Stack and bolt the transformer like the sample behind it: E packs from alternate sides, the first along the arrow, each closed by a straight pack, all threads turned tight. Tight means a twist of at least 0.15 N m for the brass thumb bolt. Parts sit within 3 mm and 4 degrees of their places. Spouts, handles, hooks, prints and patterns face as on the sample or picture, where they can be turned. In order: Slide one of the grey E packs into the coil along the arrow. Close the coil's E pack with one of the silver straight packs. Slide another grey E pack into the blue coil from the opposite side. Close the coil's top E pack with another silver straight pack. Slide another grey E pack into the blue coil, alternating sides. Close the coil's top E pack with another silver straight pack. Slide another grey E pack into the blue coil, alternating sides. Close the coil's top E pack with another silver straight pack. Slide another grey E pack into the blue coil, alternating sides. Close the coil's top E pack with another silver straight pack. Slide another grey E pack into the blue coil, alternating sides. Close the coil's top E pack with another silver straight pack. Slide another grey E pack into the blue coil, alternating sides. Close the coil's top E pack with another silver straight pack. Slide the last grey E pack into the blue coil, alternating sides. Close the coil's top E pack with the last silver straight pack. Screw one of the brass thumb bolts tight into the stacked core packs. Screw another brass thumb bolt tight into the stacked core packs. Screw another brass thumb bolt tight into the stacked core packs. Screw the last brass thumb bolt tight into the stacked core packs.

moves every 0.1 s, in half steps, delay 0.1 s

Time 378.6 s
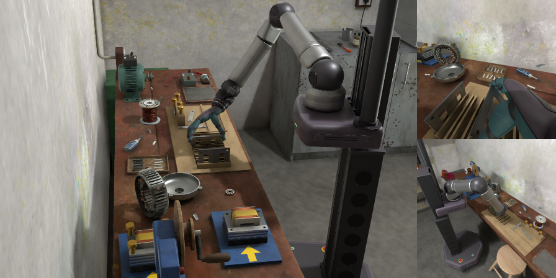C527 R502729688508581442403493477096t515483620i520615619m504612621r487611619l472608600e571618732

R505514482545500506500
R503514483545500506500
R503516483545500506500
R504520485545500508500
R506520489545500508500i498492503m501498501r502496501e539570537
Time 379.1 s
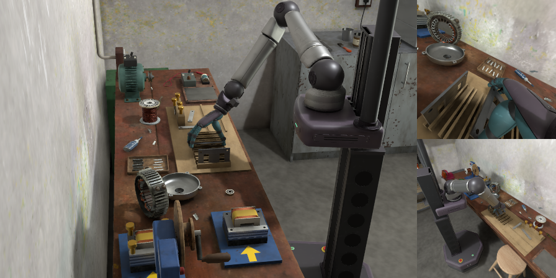C527 R502734685503596473403496475096t516483620i524613620m503612621r486611620l472608600e576617733

R505522491547500507500e529580535
R504522494546502505500t498506501i496496501m502496501r502494502e512580525
R502522495545502506500
R501520497543502507500
R499520498538502507500t498504501i497497501m501497501r502495502
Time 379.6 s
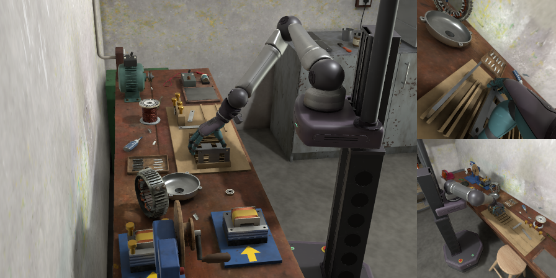C527 R503739684498600507403500474096t516485620i524610621m504613621r486611620l472608600e580633740

R500516500527502505500t500501500i499499500m500499500r501498501
R501508497t501499499i500501499m500501499r500501499l500501499
Rt501497499i500503498m500503498r500503498l500503498
Rt502496498i500505497m500504497r500504497l500504497
Ri500504498
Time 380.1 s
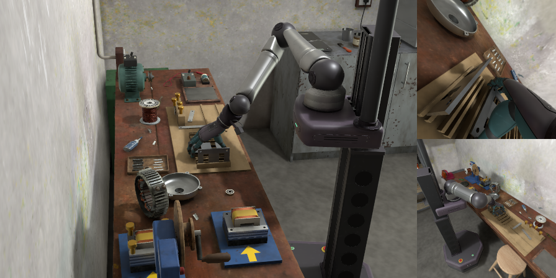C527 R503742685495597522403501475096t516482619i525613619m503615620r486614618l472609599e576639740

Rt500497499i500502499l500503498
Rt501498499i500499501
R502496499t500498499
R502482499t500499499e507488501
R502464499t498500499e507470497
R502440499t500501500e509442491
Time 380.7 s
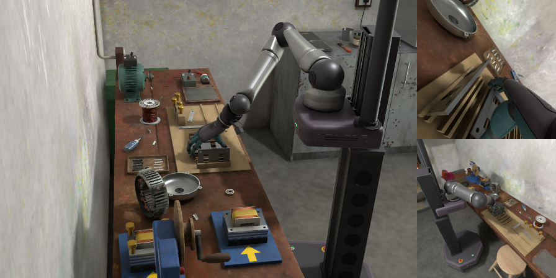C527 R503741685495597522403501475096t516479617i525614618m503617618r486616617l472612597e576638740

R504424498t501501501e510418484
R502414499t501498499i498501499r501504497l500505495e514406478
R504418498t500497499i497503499m501501500l500504496e517408475
R501444497t499497499i497503499
Rt499498499i498502499r501500499
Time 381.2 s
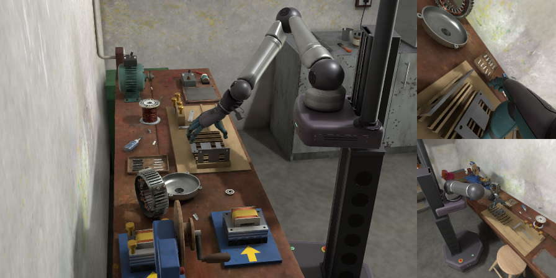C527 R503725685495597522403501475096t516478617i523616618m503618618r487619614l472616593e579622737

R502494499i499501499m500501500l500500501
Rt500499499
hold
R502498499
hold
Rm500499500
Rt500502502i498497502m500483503r500491503l500498501
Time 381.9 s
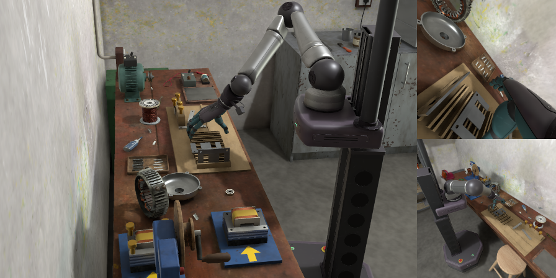C527 R503722685495597522403501475096t515476616i521618617m504619618r488619613l472616593e580618735

Rt501506504i496492505m500447492r500459503l500482510
Rt501510506i495489506m501433470r501428478l504443507
Rt502510505i496491505m502449457r502436453l507428479
Rt502506504m502478471l506448456
Rt499503501m501495488r501493478l502481463
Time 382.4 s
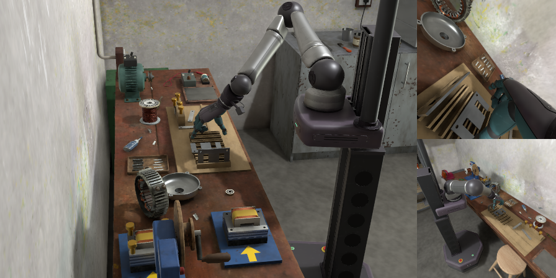C527 R503722685495597522403501475079t516485621i516608623m505549591r489547593l476557599e580618735

Rt498501501m501499493r501500491l500500484
Rl501500496
R501500502500492500500t499514502i500488502r500500496l501500497
R501500502497478499500t500515502
R503502505494456496500t500513501i500487500
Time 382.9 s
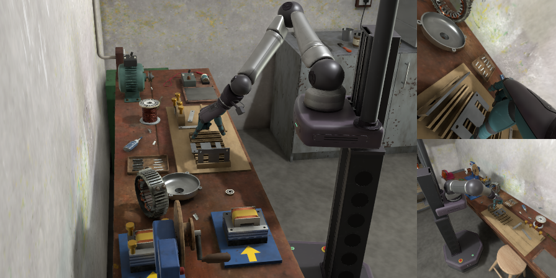C527 R503722685495597522403501474068t515490623i515602625m507544574r490540567l479539561e580617735

R503504505491434495500i500489491
R501504506489420494500i500488486
R498500505489414494500t500500497i501489484
R497496508490414492500t500505493i500497493
R499498507491412489500t500511485i500497496
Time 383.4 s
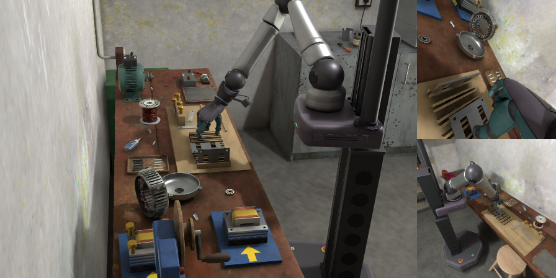C527 R502723686490599512427501432043t515504624i516579612m507544574r490540566l479539560e572600722

R503500505492412486500t500511484
R504502505495412485500t500506493i500499499
R503502505497412484500t500500503i501495498m500500499r500500499l500501499e425530466
R502502504499412483500t500500499i500499500m499500500r500500501l500501500
R499504503501412484500t500503497i500497499r500500499l500500499
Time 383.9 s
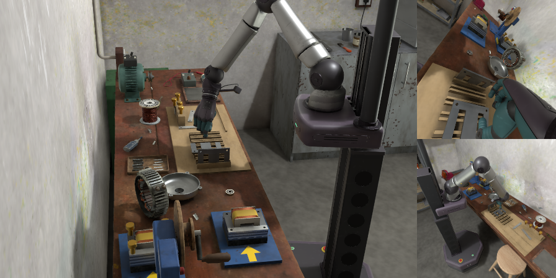C527 R502723687495600502486501401029t516516611i516576608m507544574r490540566l479539559e554599709

R501504502502412486500t500501495i500502501m500500501r500500501l501500500
R499502503505412487500t499499501i500499500r500501500
R501502502507412486500t500500498i500502500r500500501l500500501
R500502500509412487500
R500504500510412489500
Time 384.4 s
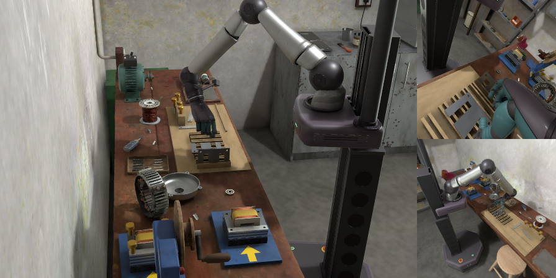C527 R502724688504600504553501415028t516517609i516575607m506544574r490540566l479539559e540607701

R500504500511412491500
R500504500512412492500
R500504500515412493500e467500429
R503504501515412495500
R503502501514422498500
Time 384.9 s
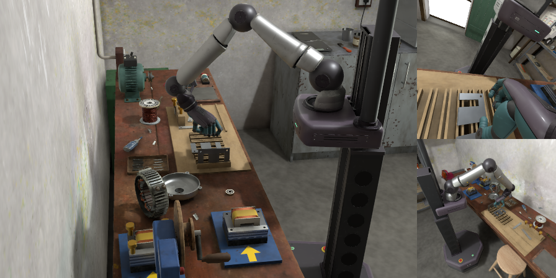C527 R502725689504599516595501468027t516518606i516576607m506544574r490540566l478539560e531610688

R503502501511436499500
R501500502506458499500
R503500501504478498500
hold
R503500501
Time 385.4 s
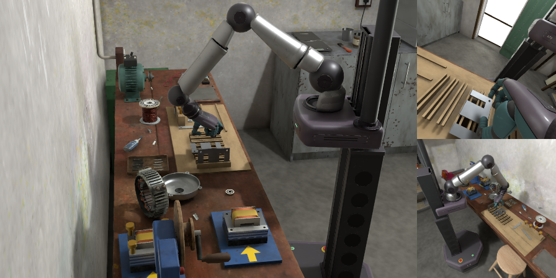C527 R501726689496597524599501512027t516518606i516576607m506544574r490540566l478539560e529607679

hold
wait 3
R503500503
hold
hold
hold
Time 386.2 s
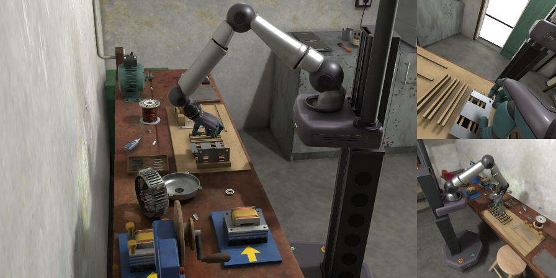C527 R502726690497597524599500513027t516518606i516576607m506544574r490540566l478539560e529607679

R503510501
R503522501
R501538502
R500548500
R500554500
R503552501
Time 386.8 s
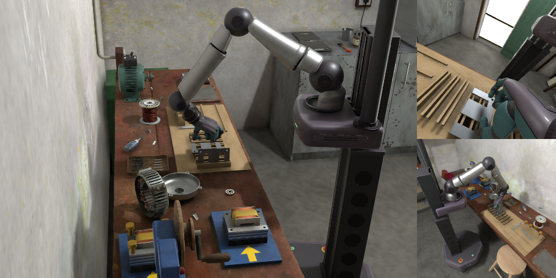C527 R502732690497597524599500513027t516518606i516576607m506544574r490540566l478539560e527612679

R503540501
R503526501
R500516500
R502510499
R503508501
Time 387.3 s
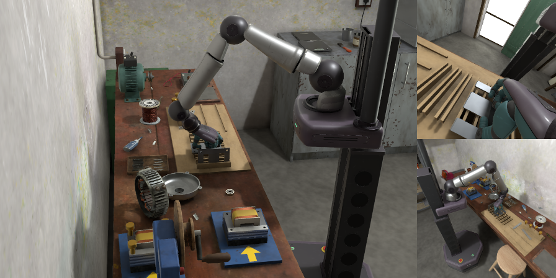C527 R502741690497597524599500513027t516518606i516576607m506544574r490540566l478539560e524618679

R501506502
hold
Rt500499500
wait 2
Ri499501501
Rt501504501i500496501
Rt501504500
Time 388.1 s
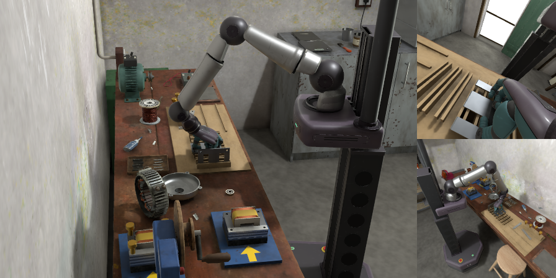C527 R501741690496597524599501513027t516518606i516576607m506544574r490540566l478539560e524619679

R503506501t501504500i501495500
Rt500503500i501495500
Ri500499499
hold
Ri500496498m500500499r500500499l501500499
Ri501495499m500500498r500501498l501500498
Rt500503499m500500497r500500497
Ri501495499r500500498l500500498
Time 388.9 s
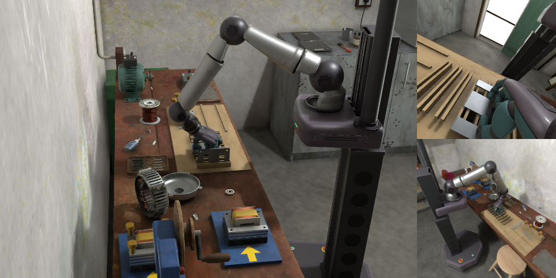C527 R501742690496597524599501513022t517521606i517571607m506544573r490540565l479539559e524619679

R503504503t500504499i501494499m500500498r500500498
R503502503t500505499i501493499m500500498r500501498l500500499
R503498503
R503494503t500506498i501492498l500501499
R503488501502500499500
Rt500508498i501491497m500500498r500500499l500500498
Rt500510497i501490496r500500498
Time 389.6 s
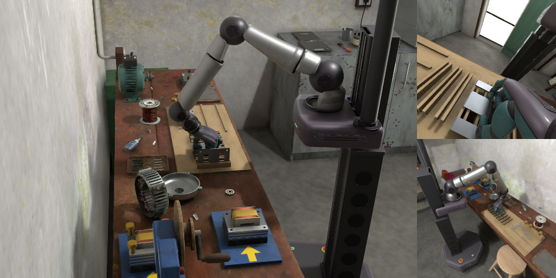C527 R502741690497597524599500513021t517521607i517571608m506544570r490541562l478540556e524618679

Ri502489496
Rt500511496i502488495m500500499l501501499
Rt500512496r500501499
R503496501
R503488501t500513495i502486494m500500499
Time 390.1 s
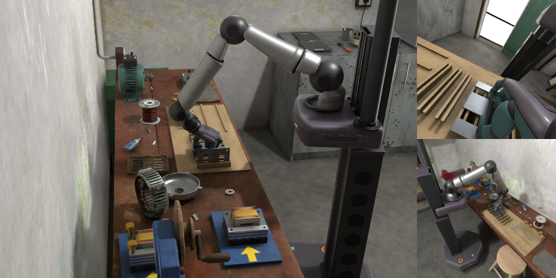C527 R502740690497597525599500513021t517521607i517570609m506544568r490541560l479541554e524618679

R503476501
R502454499t501515495i503485494m500500499r500500499l500500499
R502430499
R500408500t501516494i503484493m500500499
R502394499t501518493i502483492r499501499
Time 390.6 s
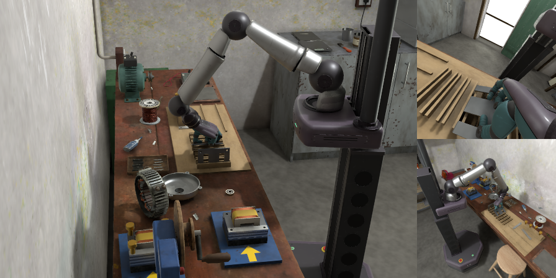C527 R502734690497597525599500513021t517521608i517570609m506544566r490542559l479541553e526613679

R504390489
R509398476t502519492i504482491m500500499l500500499
R514430445
R519464417t502520492i503481490m500501499r500500499
R523488397
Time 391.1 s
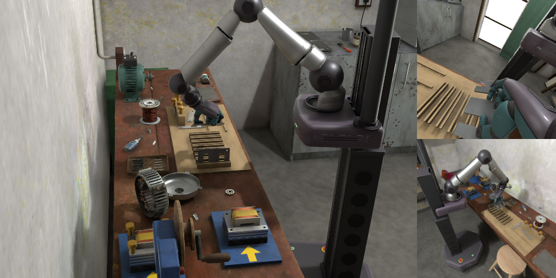C527 R503712686496597525599501513021t517521607i519570609m506544565r490542558l478541552e535598677

R523496392t502521491i503480489m500500499r500500499l500501499
R525498392
R526498393
R525498392t502522490i501479488m500500499r500501499
R526498393498498501500
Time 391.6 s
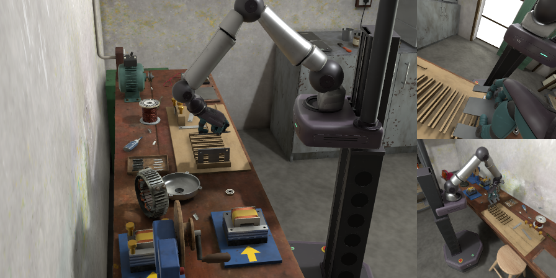C527 R508711662497597525599500513021t517521607i521570609m506544564r490542557l478542551e535596667

R525498392
R526498393
R525498392
R524498394
R526496393e493512442
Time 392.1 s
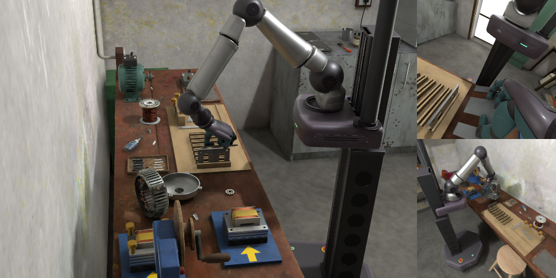C527 R513711638496597525599501514021t517521608i519570609m506545563r490543556l478542551e533597656

R526496393e494514439
R526496393e494518439
R526498393e495522441
R524498394498498501500
R526498393
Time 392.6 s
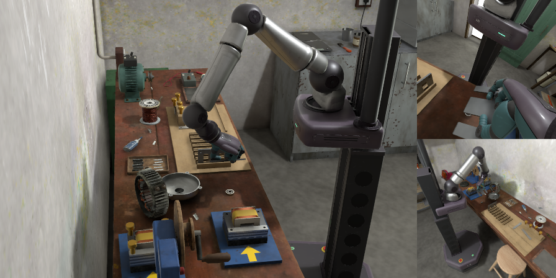C527 R519711614496597525599500514021t517521608i519570609m506545563r490543556l478542551e532600643

R524496394
R526496393
R526496393
R526496393
R524496394
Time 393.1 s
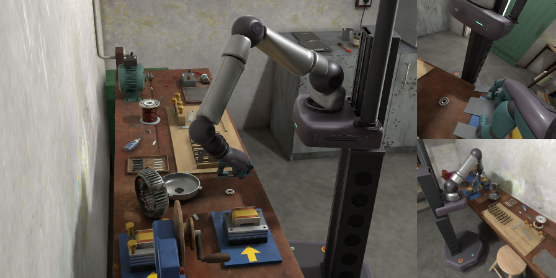C527 R524711589496597524599500515021t517521608i519570609m506545563r490543556l478542551e532607630

R526498393500498500500
R526498393
R526498393t503522491i502479489r500500499
R524496394
R524496394
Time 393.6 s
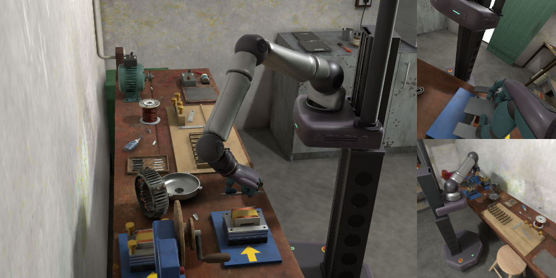C527 R529711565496597525599500515021t518521608i519570609m506545563r490543556l478542551e534616614

R524500394
R525508401
R519532427
R513554457
R506556484
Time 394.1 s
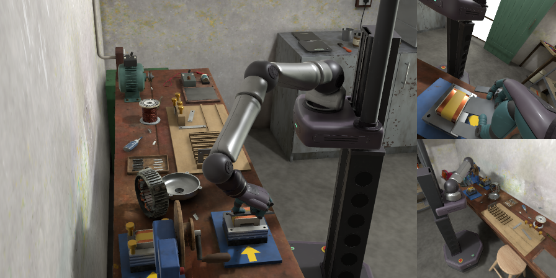C527 R535713542496597525599500515021t519521608i519570609m506545563r490543556l478542551e541631597

R503542497
R503520501
hold
hold
hold
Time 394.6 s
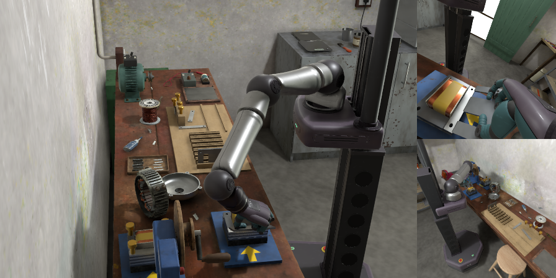C527 R535723540496597524599500515021t519521608i519570609m506545563r490543556l478542551e543639594

hold
hold
R502494504
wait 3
R501500513
R500504520498498501500
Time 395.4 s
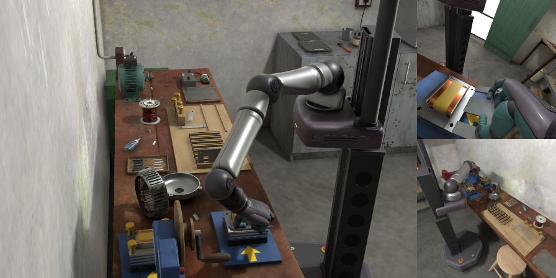C527 R535722540496597524599501515021t519521608i519570609m506545563r490543556l478542551e542639595

R499510518
R502512510
R503512501
R504512498
R502518495
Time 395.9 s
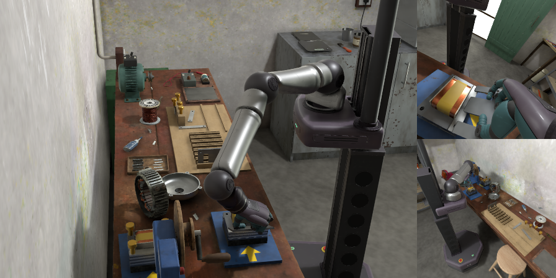C527 R535725542495597524599501516021t519521608i519570609m506545563r490543556l478542551e541638596

R502526495
R502528499
R503526507
R500514520
R499506531
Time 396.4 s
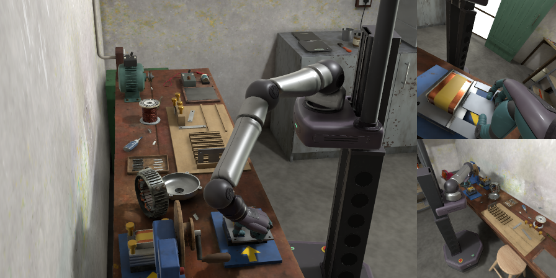C527 R535731542495597524599501516021t519521608i519570609m506545563r490543556l478542551e542643594

R495498537
R496496539
R497496532
R500496524
hold
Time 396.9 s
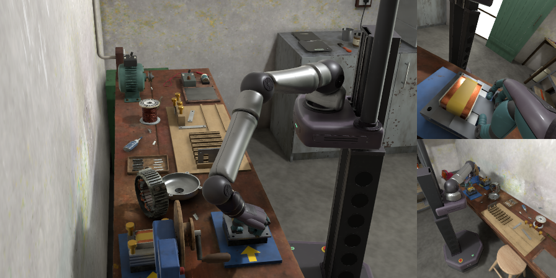C527 R534732549495597524599501516021t519521608i519570609m506545563r490543556l478542551e538638599

hold
hold
R501498502t501517493i501484492
R501496502t500506498i500494498
R501494502t500499500i500501500
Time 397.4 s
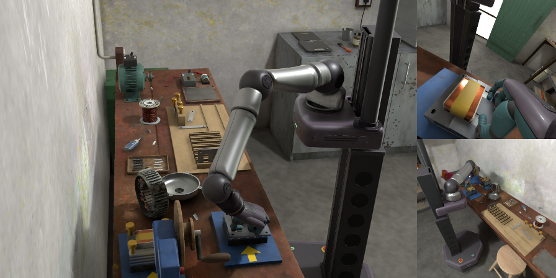C527 R533732550495597524599501516021t519521608i518570609m506545563r490543556l478542551e537637600

R503492501t500497500i501503500
R503492503t499495500i501506500
R502492504t499497500i499506500m500499503r500498502l500499502
R501488502t498500499i498503499m500500506r500499504l501498503
R502482495495500498500m500500506r500497504l501498506
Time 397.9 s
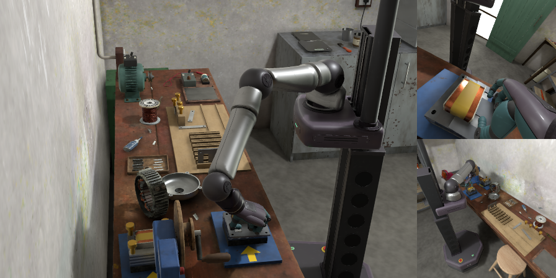C527 R533731550495597524599501516028t518517608i518576609m506544565r490542557l478541552e537636600

R506486475485502496500i499499499m500500506r500499505
R509496456475502494500m500499505r500500504
R510510445469502494500r500500504l500500502
R510520449469500494500t499500500m500500502r500500502l500500502
R506522469476500496500r500500502
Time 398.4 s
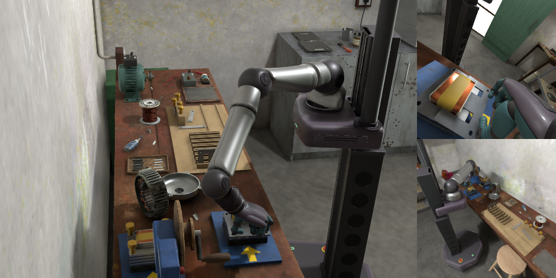C527 R535730542499600509599500515026t517518607i516575608m506543573r490540564l478539558e537636601

R503520488486500498500r500500502
R501514511
R499506527
R496500539
R495498542
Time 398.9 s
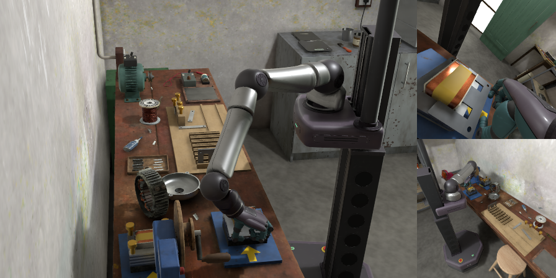C527 R535734541501600501599499515026t516518607i516575608m506544574r490540566l478539559e534638603

R496498539
R498498534
R499498522i500500499
R501496511
R502488495
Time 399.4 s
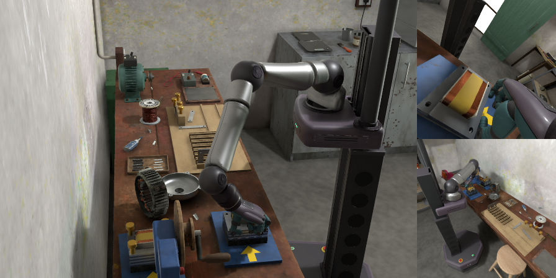C527 R534734548500600501599499515026t516518607i516575608m506544574r490540566l478539559e531634609

R504476485
R505454482
R504436489
R505420496
R503416501
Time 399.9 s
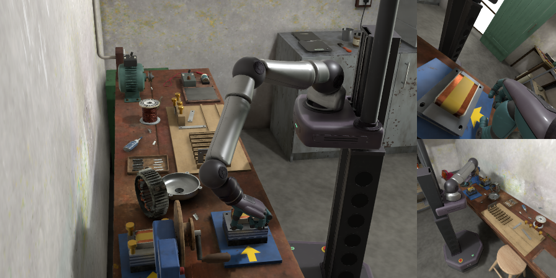C527 R534726545500600501599499515026t516518607i516575607m506544574r490540566l478539559e533631608

R503440503
R502468504
hold
hold
hold
